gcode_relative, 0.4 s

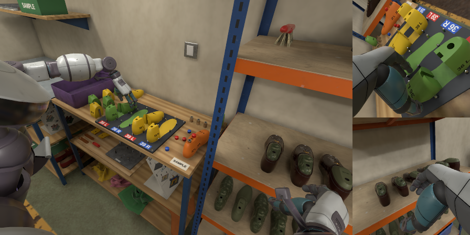R 689 -281 1082, 39 58 -72, 90 -38 19, 79, tips 21 8 153, 30 108 155, 6 108 154. L 570 688 922, 16 20 -97, -38 92 12, 81, tips 22 -8 153, 31 -110 155, 5 -109 155. Base. Camera 268 -335 1514, 47 68 -57, 84 -54 4

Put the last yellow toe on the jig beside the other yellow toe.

T1 G91 G1 X0.0 Y0.0 Z0.0 A0.0 B0.0 C0.0 S79.6
T2 G91 G1 X45.2 Y62.6 Z38.7 A-0.2 B0.3 C0.4 S86.5
T2 M100 (thumb) 0.0 -0.9 0.1
T2 M100 (index) -0.9 0.0 0.1
T2 M100 (middle) 0.0 0.3 0.1
